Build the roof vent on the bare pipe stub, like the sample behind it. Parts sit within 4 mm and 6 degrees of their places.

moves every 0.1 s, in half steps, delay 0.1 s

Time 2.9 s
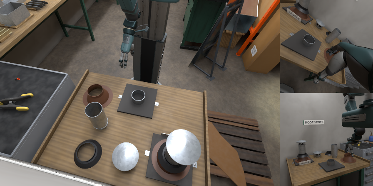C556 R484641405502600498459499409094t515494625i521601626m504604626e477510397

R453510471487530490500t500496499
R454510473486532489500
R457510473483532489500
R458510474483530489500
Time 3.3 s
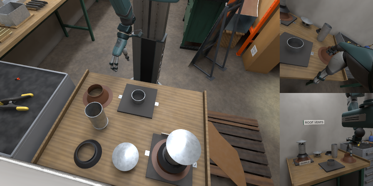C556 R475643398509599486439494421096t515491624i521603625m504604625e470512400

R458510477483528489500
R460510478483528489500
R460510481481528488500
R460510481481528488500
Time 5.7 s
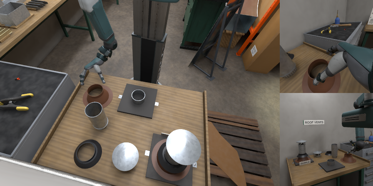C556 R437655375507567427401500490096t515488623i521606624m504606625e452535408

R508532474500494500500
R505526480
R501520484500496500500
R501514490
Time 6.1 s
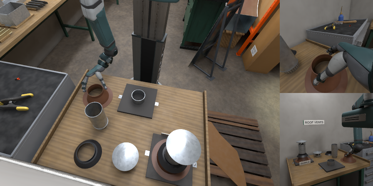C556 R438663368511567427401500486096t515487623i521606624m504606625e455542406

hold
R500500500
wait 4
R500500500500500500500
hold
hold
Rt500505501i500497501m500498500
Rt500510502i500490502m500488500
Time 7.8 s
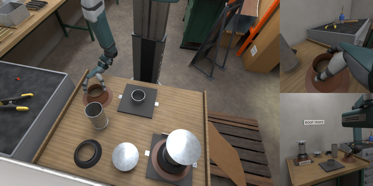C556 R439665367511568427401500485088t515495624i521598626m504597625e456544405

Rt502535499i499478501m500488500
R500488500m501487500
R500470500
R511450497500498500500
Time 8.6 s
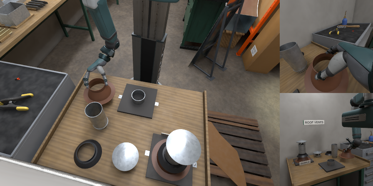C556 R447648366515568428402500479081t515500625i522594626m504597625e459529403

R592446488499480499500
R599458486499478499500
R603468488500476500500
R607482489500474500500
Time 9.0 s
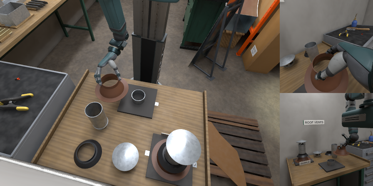C556 R467637364526568431407500464081t515500625i522595626m504597625e470518398

R607498489499474499500t500532499
R606518491499474499500
R600536491500474500500
R576554493500480500500
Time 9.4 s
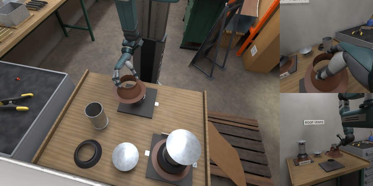C556 R490638362539568438416500446081t514500625i522595626m504597625e485518392

R549566495500488500500
R525562499500494500500
R510548501
R501528501500500500500
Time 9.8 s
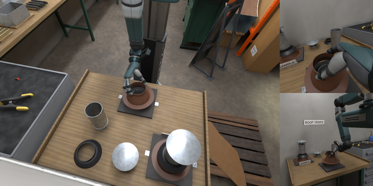C556 R500650362544568441420500440081t514500625i522595626m504597625e494532389

R500510500
hold
hold
R501504499506496506500
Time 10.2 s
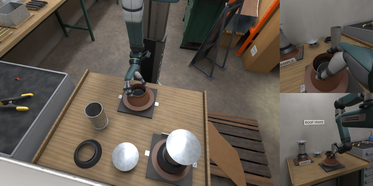C556 R500654362545568441421500439081t514500625i522595626m504597625e494536389

R503510500512492508500
R503518500507494507500
R501522501t502532499m502486500
R500522500
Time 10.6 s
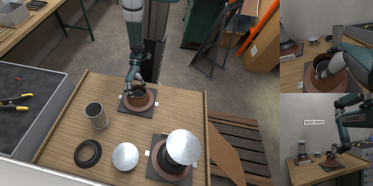C556 R500658362544572447423499436081t514500625i522594626m504597625e495535389

R500520500
R499512501
hold
hold
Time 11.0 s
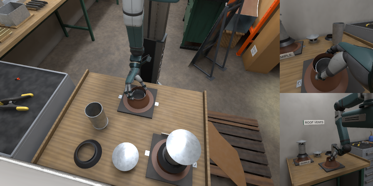C556 R500661362544572447423499436081t515500625i522594626m504597625e495539389

hold
R500500500t501516501i498490501m501493500
Rt501500500i500499500m500499500
Rt500498500i500502500m500502500
Rt500496500i500504500m500504500
Rt500495499m500506500
Rt500494499i499504500m500505500
Rt500496499i499505499
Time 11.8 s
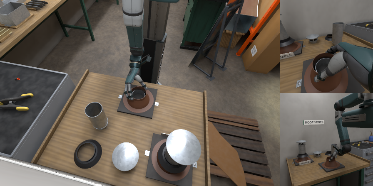C556 R500661362544572447423499436090t515494625i522598626m504601625e495539389

hold
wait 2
R497494506
R489482514500504500500
R482466524500506500500
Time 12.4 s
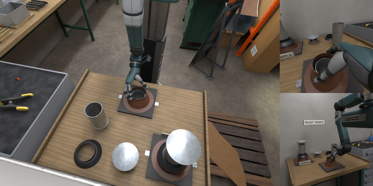C556 R500660362543573447423499436096t515491624i521603625m504604625e495539389

R480448533500508500500
R494432533499504499500
R518416525499498499500
R539412515499492499500
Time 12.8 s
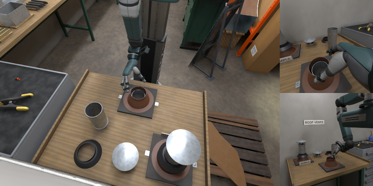C556 R497649368542572445420500440096t515490624i521603625m504604625e491530389

R555414506499486499500
R566418497499484499500
R573426490497482497500
R579432484497480497500
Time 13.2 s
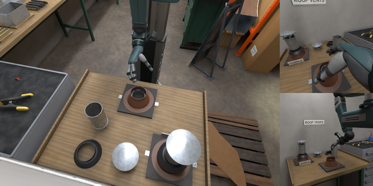C556 R506632370546572447425500434096t515490624i521603625m504604625e500511391

R583436480497478497500
R587440475497478497500
R589446474498480496500
R588448471498480496500
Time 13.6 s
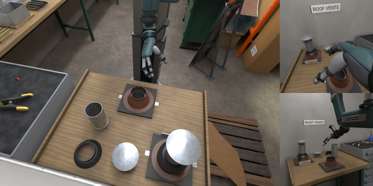C556 R525616366556570455438499422096t515490624i521603625m504604625e513495398

R588448471497480497500
R588448471497482497500
R590450472498482496500
R591450471498484496500
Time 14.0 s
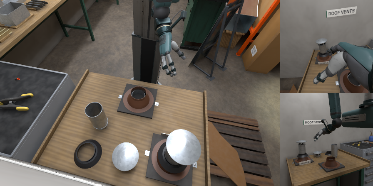C556 R545605360563568463450500414096t515490624i521603625m504604625e523483407

R588450471498484496500
R587448473500484497500
R587448473500486497500
R586450474498486496500
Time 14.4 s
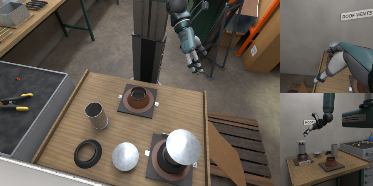C556 R564593354569566470460500408096t515490624i521603625m504604625e530476416

R579452476499488499500
R563460480499490499500
R546472486499494499500
R528484491
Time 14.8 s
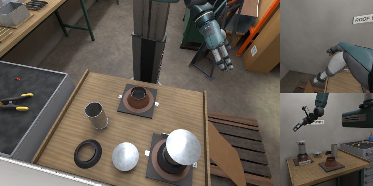C556 R581583349572565476469500405096t515490624i521603625m504604625e533472422

R511492497500498500500
hold
hold
hold
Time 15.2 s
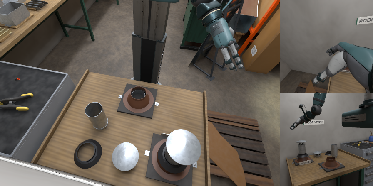C556 R585581348573564477470500404096t515490624i521603625m504604625e534471423

B497500498
B490500493
B478500486
B467501478
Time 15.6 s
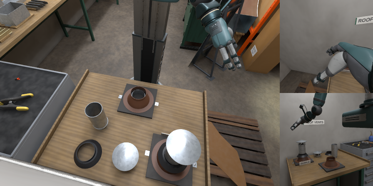C556 R584582349573564477469500405096t515490624i521603625m504604625e534471424

B457501471
R499498504 B449502467
B443502463
B438502460
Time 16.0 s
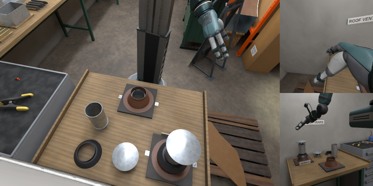C556 R579581360571564471462500408096t515490624i521603625m504604625e536471439

B436502459
R500500500 B435503458
B437503459
B441502463
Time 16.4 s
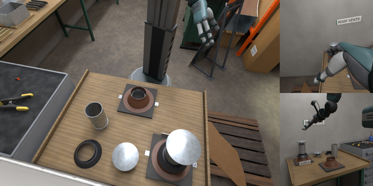C556 R574581378566564462450500413096t515490624i521603625m504604625e541471462

B448502467
B455502471
R498500499 B465501478
B476501486
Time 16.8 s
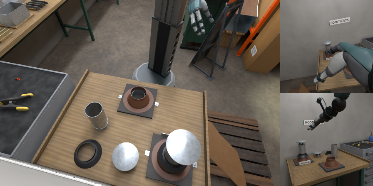C556 R571581395561564454440500420096t515490624i521603625m504604625e547471481

R500502496 B486501491
R500502496 B498500494
B509500489
B520500475
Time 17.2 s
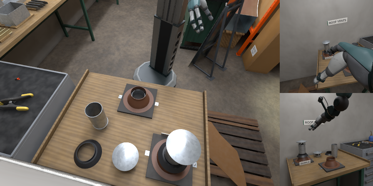C556 R571581398560564453439500421096t515490624i521603625m504604625e550471486

R493502497 B530499460
B540498447
B547498439
R496500499 B553497433
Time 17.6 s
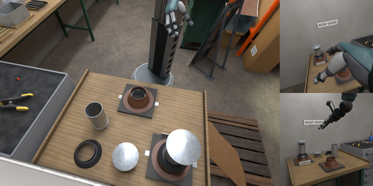C556 R540581386554565446429500430096t515490624i521603625m504604625e534471478

R498498499 B557496427
B559496425
R496500501 B559496426
B558496427
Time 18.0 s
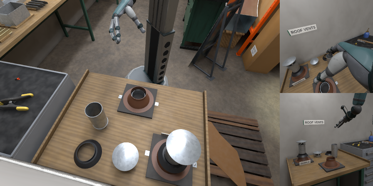C556 R492581376542565436417500444096t515490624i521603625m504604625e500471466

B553496433
B547497442
B540497452
B531498463
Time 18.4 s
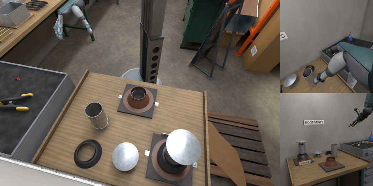C556 R434581376527564429407500465096t515490624i521603625m504604625e466471463

R504498501 B520499476
B510499490
R508498500 B507499503
B516499517
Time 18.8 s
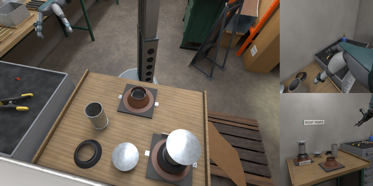C556 R418581379523564427405500470096t515490624i521603625m504604625e452471463

B530500532
R489504498 B543501547
B552502557
R501500496 B557503562
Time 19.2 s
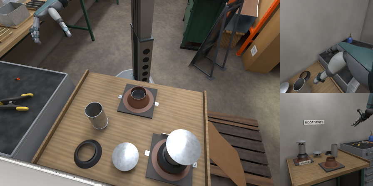C556 R419581368530564430408500461096t515490624i521603625m504604625e445471456

B558503563
R502500500 B555503558
B548502551
B537502540
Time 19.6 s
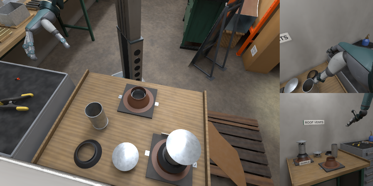C556 R423581349542564436417500445096t515490624i521603625m504604625e433471441

B524501527
R503496504 B510500511
hold
R499498504
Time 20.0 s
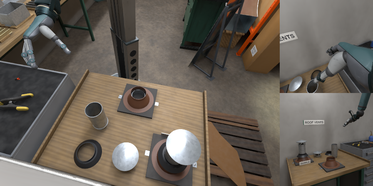C556 R427581342546564439421500439096t515490624i521603625m504604625e429471433

hold
hold
hold
hold
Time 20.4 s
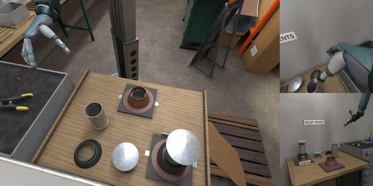C556 R426581342546564439420500440096t515490624i521603625m504604625e429471433

hold
R500502500
R500508500e500508500
R500516500e500516502
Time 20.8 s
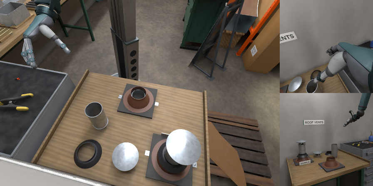C556 R426582343546564439420500440096t515490624i521603625m504604625e429471433

R500522500e500524502
R500530500e500530502
R500538500e500538500
R500544500e500544498
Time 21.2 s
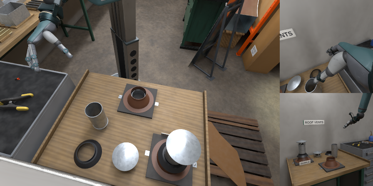C556 R426588343546564439420500440096t515490624i521603625m504604625e429477433

R500550500e499548494
R500548502e499546494
R498542502e498542498
R498540500e500540500
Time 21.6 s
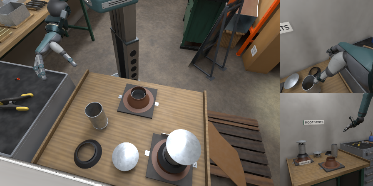C556 R426598343546564439420500440096t515490624i521603625m504604625e428487432

R500540500e500540500
R500540500e500540500
R500540500e500540500
R500538502e500540500
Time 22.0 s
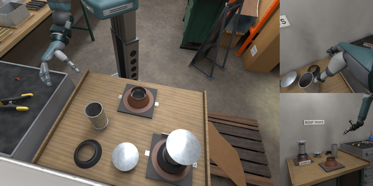C556 R426606342546564439420500440096t515490624i521603625m504604625e428496432

R500536502e500538502
R500540500e500540500
R500542500e500542500
R500542500e500542500
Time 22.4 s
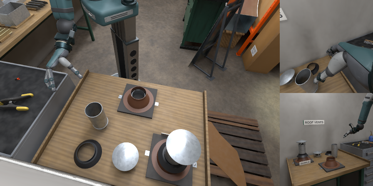C556 R426616343546564439420500440096t515490624i521603625m504604625e428505432

R500540500e500540502
R500540500e500542500
R500538500e500540502
R500540500e500540500
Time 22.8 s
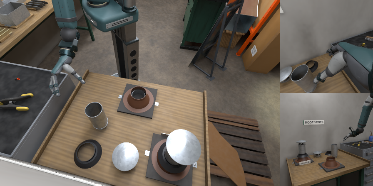C556 R426626342546564439420500440096t515490624i521603625m504604625e428514432

R500542502e500542498
R500540502e500540500
R498538500e500540502
R498542500e500542500
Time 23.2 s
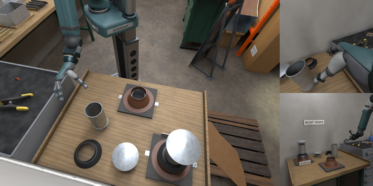C556 R426635343546564439420500440096t515490624i521603625m504604625e428523432

R500542500e500542500
R500540500e500540500
R500538500e500538500
R500538502e500538500
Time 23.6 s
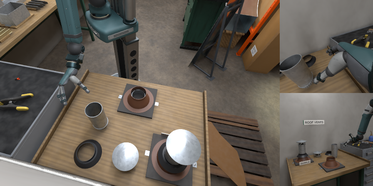C556 R426644342546564439420500440096t515490624i521603625m504604625e428532432

R500538502e500540500
R500538500e500540500
R500536500e500538502
R500530500e501534508
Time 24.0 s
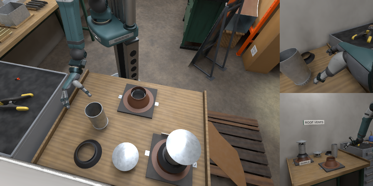C556 R426652343546564439420500440096t515490624i521603625m504604625e428541432

R500520500e501524508
R500512500e499514504
hold
hold
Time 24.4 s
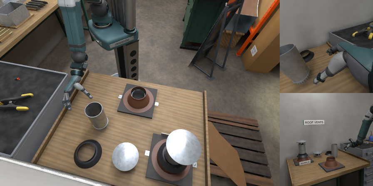C556 R426656343546564439420500440096t515490624i521603625m504604625e429546433

hold
E507500
E526501
E553503
E583505
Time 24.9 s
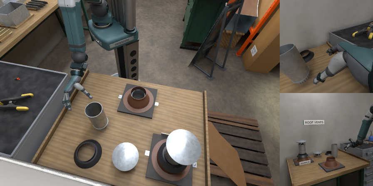C556 R426656342546564439420500440096t515490624i521603625m504604625e429546433

E611506
E634507
E651508
E660508
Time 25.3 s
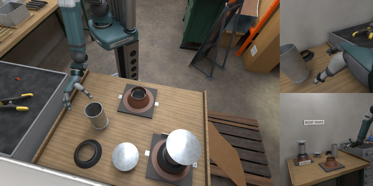C556 R426656342546564439420500440096t515490624i521603625m504604625e429546433

E661508
E655508
E640508
E619506
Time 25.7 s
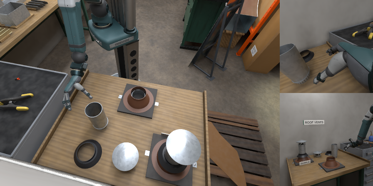C556 R426656342546564439420500440096t515490624i521603625m504604625e429546433

E592505
E561503
hold
hold
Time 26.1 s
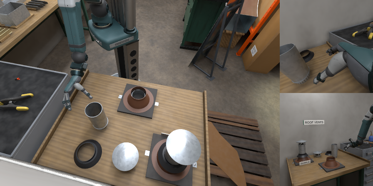C556 R426656342546564439420500440096t515490624i521603625m504604625e429546433

hold
hold
hold
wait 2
R507490496500498500500
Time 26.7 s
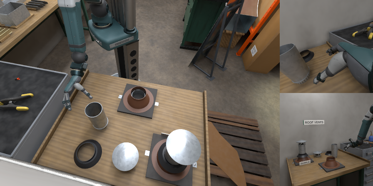C556 R426656342546564439420500440096t515490624i521603625m504604625e429546433

R514476491
R523462483500496500500
R532450477500494500500
R540438470500492500500
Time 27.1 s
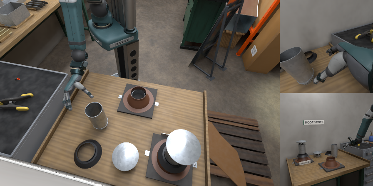C556 R429652340547564440422500438096t515490624i521603625m504604625e430544436

R545432468500492500500
R542434469500492500500
R537444474500492500500
R529458482
